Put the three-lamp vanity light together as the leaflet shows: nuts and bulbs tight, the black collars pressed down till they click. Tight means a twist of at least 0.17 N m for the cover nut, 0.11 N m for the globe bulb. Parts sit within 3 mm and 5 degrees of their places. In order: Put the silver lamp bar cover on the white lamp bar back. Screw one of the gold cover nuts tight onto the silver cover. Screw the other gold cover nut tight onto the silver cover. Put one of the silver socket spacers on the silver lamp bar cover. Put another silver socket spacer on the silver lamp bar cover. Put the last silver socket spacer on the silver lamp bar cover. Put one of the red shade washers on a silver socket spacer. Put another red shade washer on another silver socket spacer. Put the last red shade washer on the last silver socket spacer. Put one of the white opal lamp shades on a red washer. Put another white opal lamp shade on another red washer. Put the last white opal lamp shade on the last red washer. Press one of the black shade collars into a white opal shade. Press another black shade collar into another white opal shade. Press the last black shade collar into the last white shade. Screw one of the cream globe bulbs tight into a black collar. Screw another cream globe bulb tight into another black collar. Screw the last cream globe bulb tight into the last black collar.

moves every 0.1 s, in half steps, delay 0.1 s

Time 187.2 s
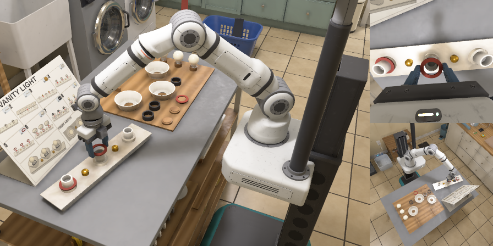C540 R429735489500600500558500582057e505624501

hold
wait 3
R502502501
R502506501
R502510501
R500512500
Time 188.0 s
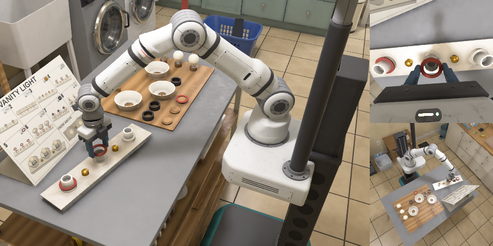C540 R430736489500600500558500582057e504625501

R500514500
R500512500
R500512500
R500510500
R500512500
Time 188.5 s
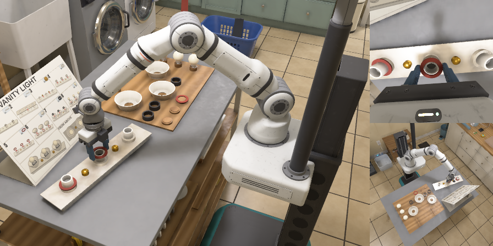C540 R429740489500600500558500582057e503626501

R502512501
R502512501
R500512500
R500512500
R500512500
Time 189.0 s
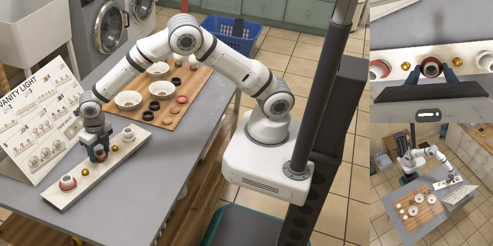C540 R430743489500600500558500582057e502628501

R500510500
R500510500
R500512500
hold
hold
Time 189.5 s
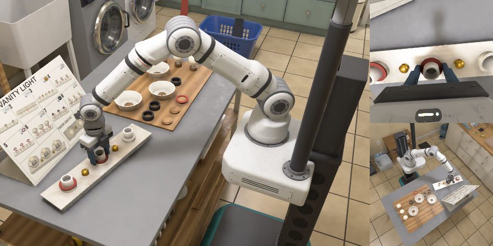C540 R430746489500600500558501582057e501629500

hold
R501502498500500500510
hold
hold
hold
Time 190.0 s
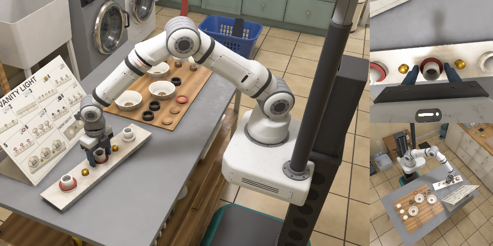C540 R430746489500600500558500582067e501629500

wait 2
R500482500
R499462502
R499442502
R502434501
R506442507500498500500
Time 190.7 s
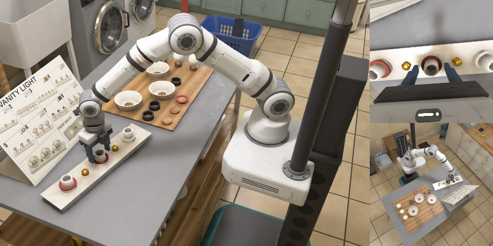C540 R430736489500600500558501582067e505624501

R514456518
R530472540501496498500
R546482563501496498500
R559490581500496500500
R566494590500496500500
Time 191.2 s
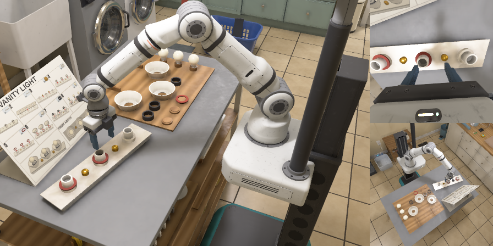C540 R438729501500600500555500583067e513616507

R569498594500494500500
R569498594500494500500
R569498594501494498500
R569498594501496498500
R569500594501496498500
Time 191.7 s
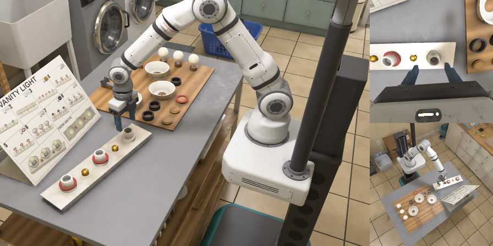C540 R456729525500600499551501586067e523607518

R569500594500496500500
R569500594500494500500
R569500594501494498500
R568500596503494499500
R566500595
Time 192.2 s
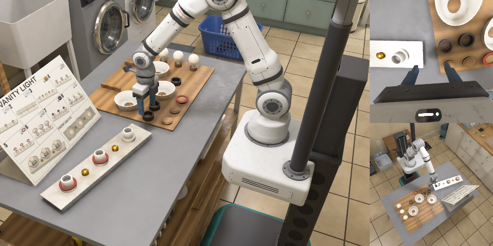C540 R472729546500600499548501588067e533603529

R569498594500496500500
R569500594501494498500
R568500596501494498500
R569502594501496498500
R568512591500496500500
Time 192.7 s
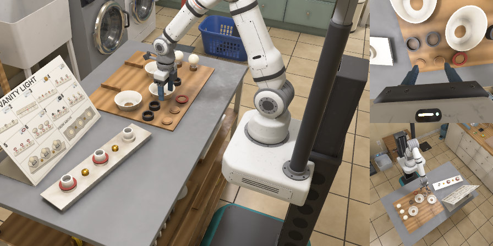C540 R491729573500600499543501590067e541601539

R563528587502494501500
R549550569503494499500
R534564549501494498500
R519562526
R506548511
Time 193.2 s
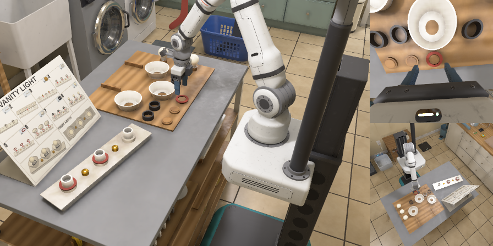C540 R502741588500600499539501592067e540607552

R502526501502498501500
hold
hold
hold
hold
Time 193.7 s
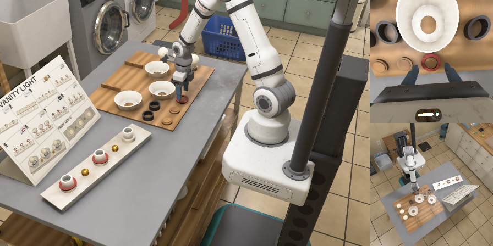C540 R502744588500600500538501592067e539608553

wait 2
R497510501
R497520501
R497526501
R498524499
R498522499
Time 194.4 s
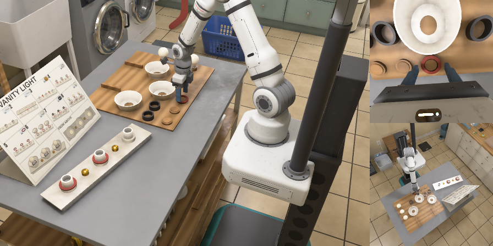C540 R502749588500600500538501592067e536611556

R500520500
R500514500
hold
hold
R500498500500500500479
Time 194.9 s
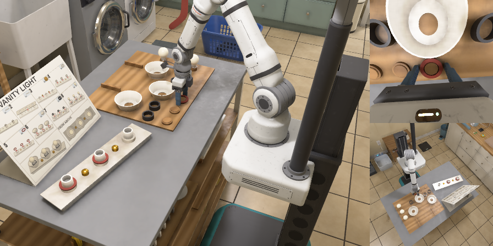C540 R502752588500600500538501592067e535613557

hold
hold
hold
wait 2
R500484500
R500462500
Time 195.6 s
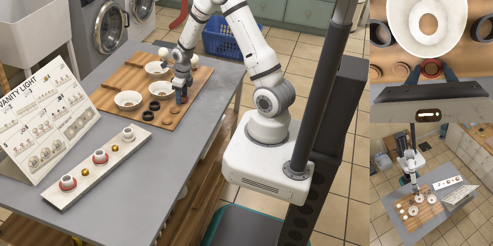C540 R501751589500600500538501592057e535612557

R503436499500502500500
R501420498
R494422493501504498500
R484434482501506498500
R466452455500506500500
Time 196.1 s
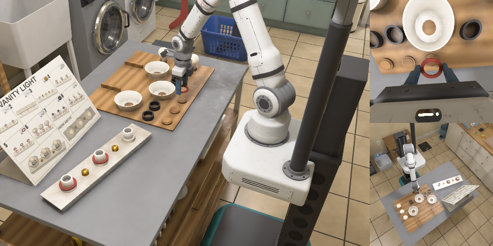C540 R501735587500600500541500591057e543603547

R449466430500506500500
R438482411500508500500
R431492406498508499500
R429500405497508501500
R429502405499506502500
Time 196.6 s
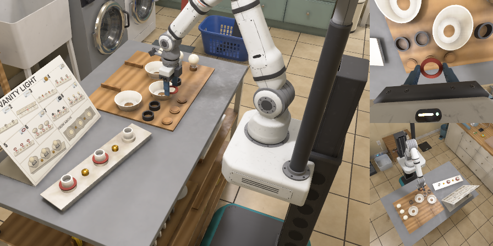C540 R485729566501600500547500588057e539601536

R430502404499506502500
R430500404499506502500
R429500405499508502500
R428500404498508499500
R428502403498508499500
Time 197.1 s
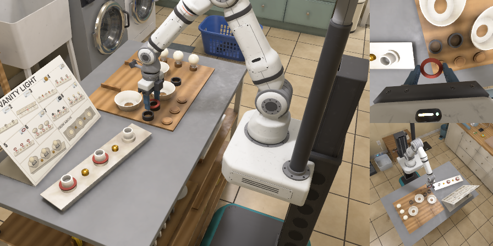C540 R467729542500600500552500585057e530604525

R429506405499506502500
R435512412499506502500
R443520423499506502500
R461530446500506500500
R479532470499504502500
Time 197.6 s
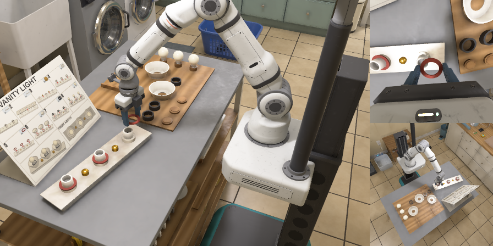C540 R453732522500600500557500582057e519610516

R492520489
hold
hold
R502500501
hold
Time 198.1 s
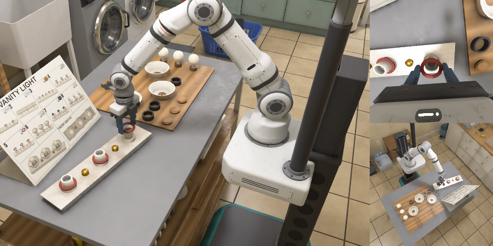C540 R451735520499600500558500582057e517612516

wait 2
R500502500
R500506500
R500510500
R500512500
R500512500
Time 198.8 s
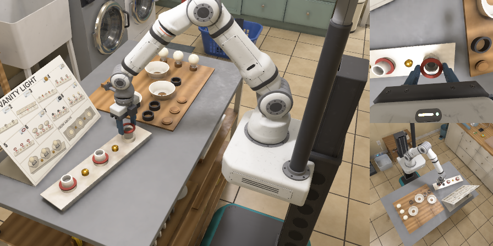C540 R451737520500600500558500582057e516612516

R500512500
R502512501
R502512501
R500512500
R500512500
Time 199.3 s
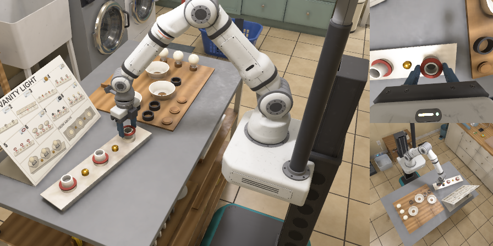C540 R451740520499600500558501582057e514614516

R500512500
R500510500
R500510500
R500512500
R500512500
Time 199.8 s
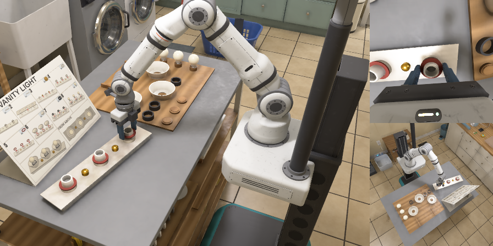C540 R451743520499600500558500582057e513615516

R500512500
R500510500
R500510500
R500506500
hold
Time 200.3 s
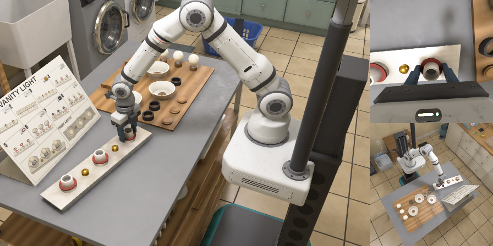C540 R451746520499600500558501582057e511617517

hold
R502502501501500498510
hold
hold
hold
hold
